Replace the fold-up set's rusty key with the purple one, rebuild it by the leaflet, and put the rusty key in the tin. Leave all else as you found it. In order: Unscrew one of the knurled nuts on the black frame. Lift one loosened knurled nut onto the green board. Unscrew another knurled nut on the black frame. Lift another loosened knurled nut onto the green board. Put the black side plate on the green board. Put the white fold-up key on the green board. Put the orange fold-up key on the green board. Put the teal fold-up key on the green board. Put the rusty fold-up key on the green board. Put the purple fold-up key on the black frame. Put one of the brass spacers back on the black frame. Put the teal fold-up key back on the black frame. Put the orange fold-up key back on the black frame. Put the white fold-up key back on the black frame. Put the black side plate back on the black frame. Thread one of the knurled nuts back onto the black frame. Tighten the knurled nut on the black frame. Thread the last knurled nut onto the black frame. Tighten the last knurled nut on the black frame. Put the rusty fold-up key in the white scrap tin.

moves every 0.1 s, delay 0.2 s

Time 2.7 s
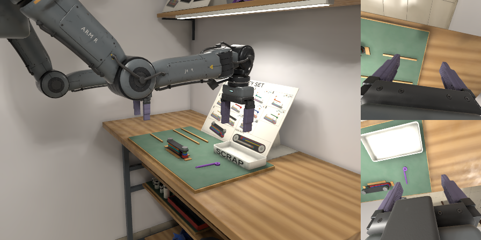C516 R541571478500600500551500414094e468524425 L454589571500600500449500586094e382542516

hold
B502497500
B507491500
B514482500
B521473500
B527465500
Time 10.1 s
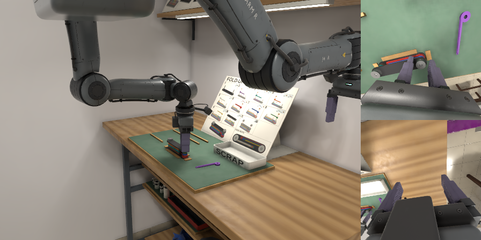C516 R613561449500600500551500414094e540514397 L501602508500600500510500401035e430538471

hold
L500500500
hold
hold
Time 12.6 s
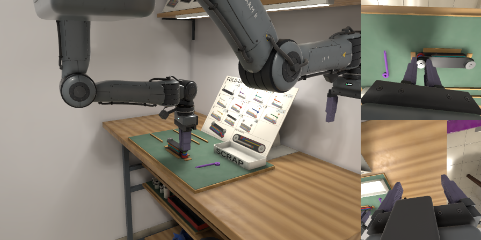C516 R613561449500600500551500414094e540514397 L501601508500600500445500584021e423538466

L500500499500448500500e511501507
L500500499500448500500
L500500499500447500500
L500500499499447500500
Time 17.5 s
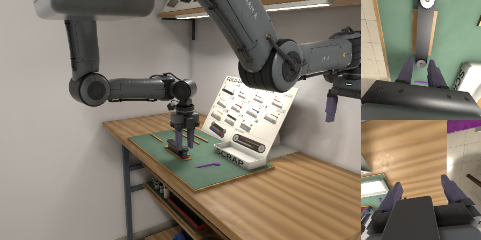C516 R613561449500600500551500414094e540514397 L501601508500600500598500522035e431539470

L500500500500554500500e501499500
L500500501500554500500e500499499
L499500500500554500500e500499500
L500500499500551500500e500499500
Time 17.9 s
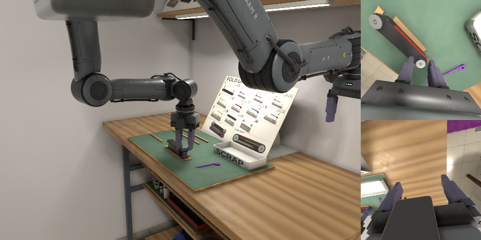C516 R613561449500600500551500414094e540514397 L501601508500600500582500443035e431539469

L500500500500532500500
L500500500
L500500500500501500500
L500500500500500500482
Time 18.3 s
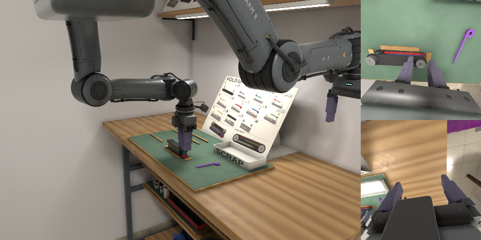C516 R613561449500600500551500414094e540514397 L501601508500600500536500407035e432539469

hold
hold
hold
hold
hold
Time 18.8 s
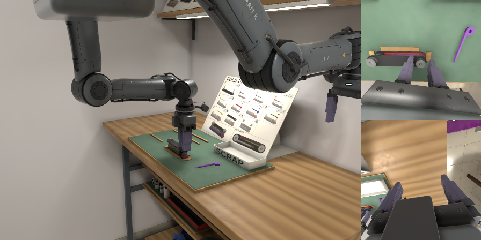C516 R613561449500600500551500414094e540514397 L501601508500600500536500407025e432539469

hold
hold
L500500500500477500500
L500500500500454500500
L500500500500446500500
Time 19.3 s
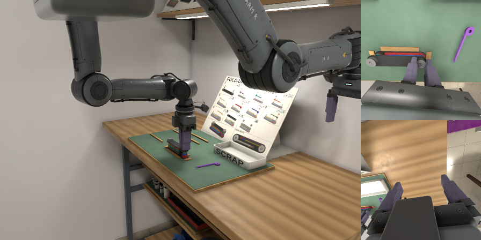C516 R613561449500600500551500414094e540514397 L501601508500600500549500413021e431539469

L500500500500445500500
L500500500500446500500
L500500500500446500500
L500500500500446500500
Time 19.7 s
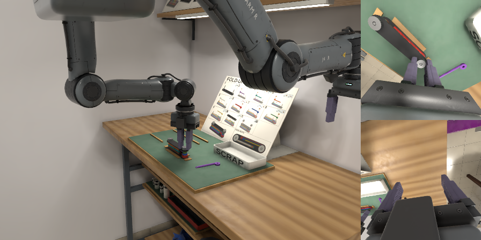C516 R613561449500600500551500414094e540514397 L501601508500600500599500489021e427539466

L500500500500446500500
L499500500500446500500
L499500500500446500500
L499500500500446500500
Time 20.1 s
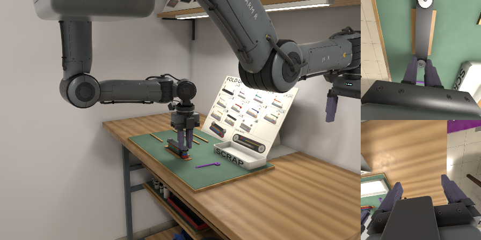C516 R614561449500600500551500414094e540514397 L502601508500600500575500566021e424538464

L499500500500446500500
L499500500500446501500
L499500500500446501500
L500500500500446500500
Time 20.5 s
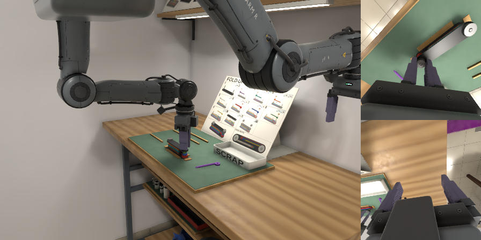C516 R614561449500600500551500414094e540514397 L501601508500600500511500599021e422538464

L500500500500446500500
L500500500500447500500
L500500500500446500500
L500500499500446500500
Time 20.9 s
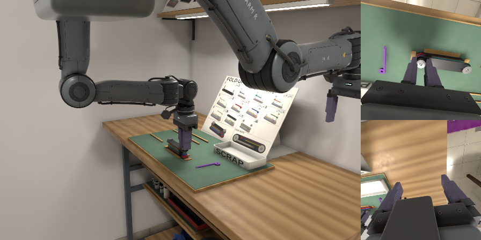C516 R613561449500600500551500414094e540514397 L501601508500600500434500576021e422538466

L500500499500446500500
L500500499500446500500e511500505
L500500499500446500500
L500500499500446500500
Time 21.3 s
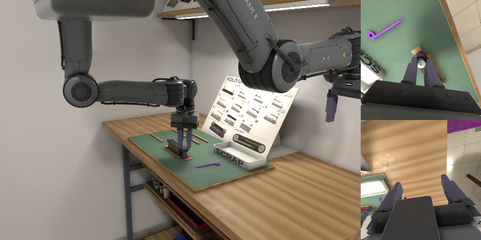C516 R613561449500600500551500414094e540514397 L501601508500600501400500502021e425538468

L500500499500446499500
L500500499500446499500
L501500499500446500500e506500502
L501500500499446500500e501501501
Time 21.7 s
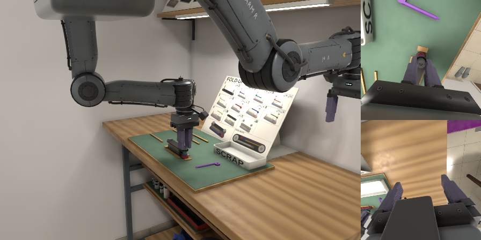C516 R613561449500600500551500414094e540514397 L501601508500600501432500427021e431538470

L500500500500446499500e501501499
L500500500500445500500e500500499
L501500500500446500500e500499500
L500500500500446500500e500500500
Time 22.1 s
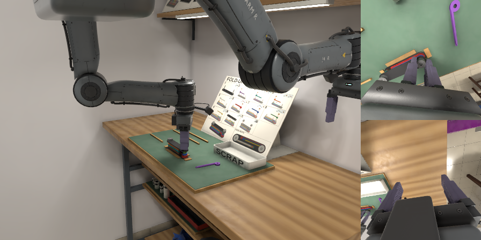C516 R613561449500600500551500414094e540514397 L501601508500600500508500400021e431538470

L500500500500450500514e500500500
L500500500500469500500
L500500500500489500500
hold
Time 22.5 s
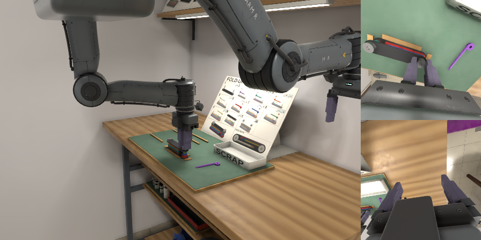C516 R613561449500600500551500414094e540514397 L501601508500600500570500429021e431538470

hold
hold
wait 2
L500500500500523500500
L500500500500546500500
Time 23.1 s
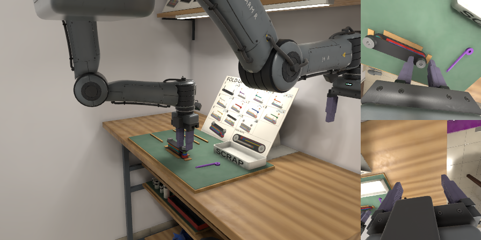C516 R613561449500600500551500414094e540514397 L501601508500600500570500429035e431538470

L500500500500554500500
L500500500500554500500
L500500500500554499500
L500500501500554499500
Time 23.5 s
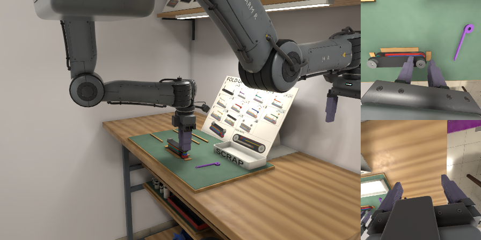C516 R613561449500600500551500414094e540514397 L501601508499600500501500400035e427538469

L500500500500554500500
L500499500500554500500
L500500500500554500500
L500500499499554500500
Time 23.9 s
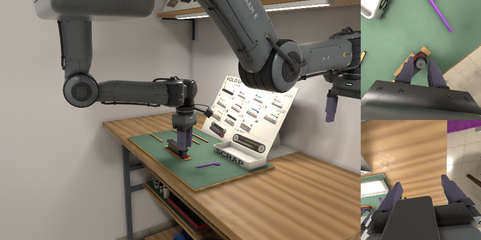C516 R613561449500600500551500414094e540514397 L501601508499600500434500425035e423538467

L500500500499554500500
L500500500500554499500
L500500500500554499500
L500500500500554500500
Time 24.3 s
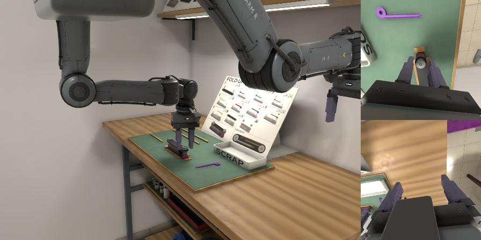C516 R613561449500600500551500414094e540514397 L501600508500600500400500499035e422538465

L501500500500554500500
L501500500500554500500
L500500500500554500500
L500500500500554500500
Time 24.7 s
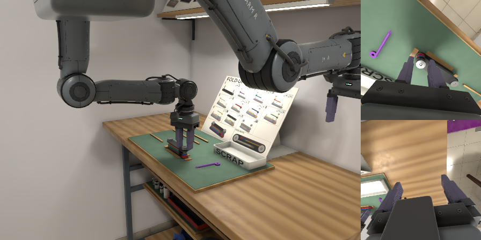C516 R613561449500600500551500414094e540514397 L501601508500600500440500580035e422538464

L500500500500554501500
L500500500500554501500e512501503
L500500501499554500500
L500500500499554500500
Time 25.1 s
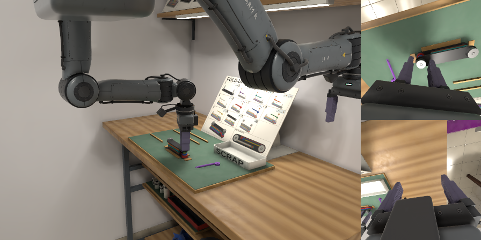C516 R613561449500600500551500414094e540514397 L501601508500600501509499600035e425539466

L500500499500554500500
L500500500500554500500
L500500501500554500500
L500500500500554500500e506499504
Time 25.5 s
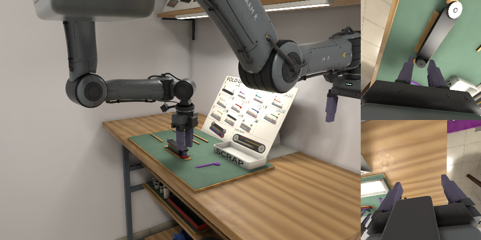C516 R613561449500600500551500414094e540515397 L501601508500600500586500551035e430539468

L500500500500554501500e501499500
L499500499500554501500e501499499
L500500499500554500500e500500500
L500500501500554500500e499500500
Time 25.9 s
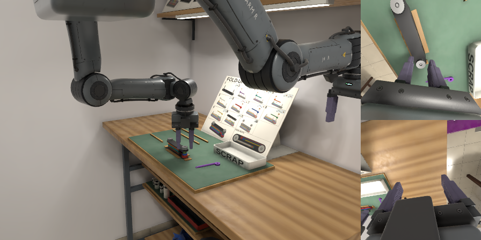C516 R613561449500600500551500414094e540514397 L501601508500600500598500481035e432538469

L500500500500554500500e500500500
L500500500500551500500e500500500
L500500500500532500500
hold
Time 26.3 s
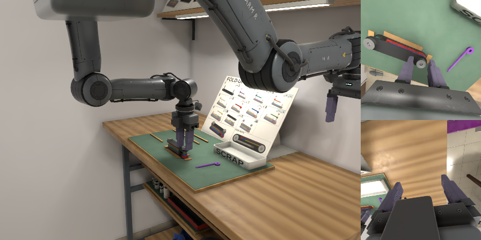C516 R613561449500600500551500414094e540514397 L501601508500600500545500411035e432539469

hold
L500500500500500500482
hold
hold
hold
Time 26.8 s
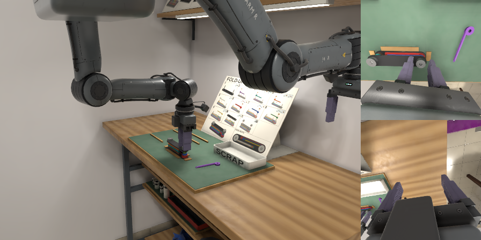C516 R613561449500600500551500414094e540514397 L501601508500600500536500407035e432539469

hold
hold
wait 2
L500500500500476500500
L500500500500453500500
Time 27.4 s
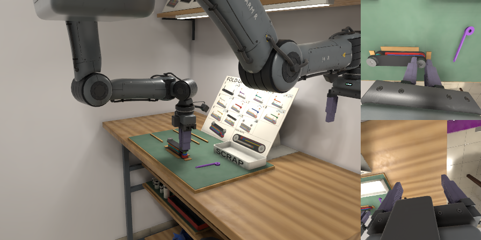C516 R613561449500600500551500414094e540514397 L501601508500600500536500407021e432539469

L500500500500446500500
L500500500500446500500
L500500500500446500500
L500500500500446500500
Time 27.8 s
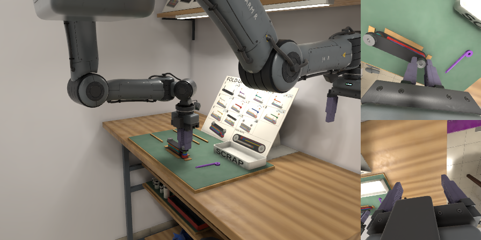C516 R613561449500600500551500414094e540514397 L501601508500600500586500449021e428539466

L500500500500446500500
L500500500500446500500
L500500500500446500500
L500500500500446500500
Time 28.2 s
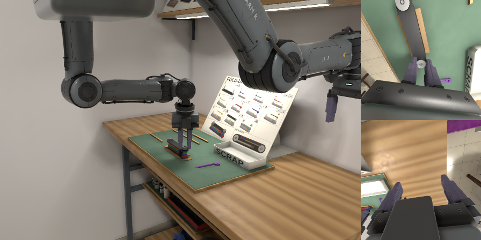C516 R613561449500600500551500414094e540514397 L501600508500600500592500540021e424538464

L500500500500446500500
L499500500500446500500
L499500500500446500500
L499500500500446501500
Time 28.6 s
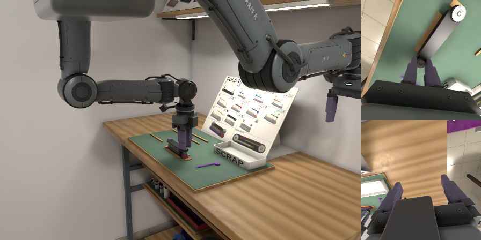C516 R614561449500600500551500414094e540514397 L502600508501600500532500595021e422538464

L500500500500446501500
L500500500500446500500
L500500500500446500500
L500500500500446500500
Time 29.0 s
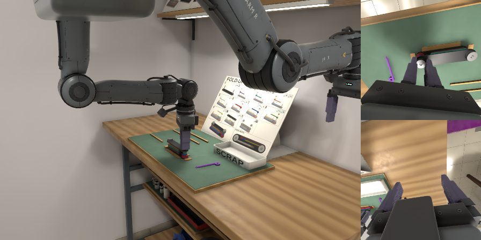C516 R613561449500600500551500414094e540514397 L501600508500600500461500592021e422538466

L500500499500446500500
L500500499500446500500
L500500499500446500500e511500505
L500500499500446500500
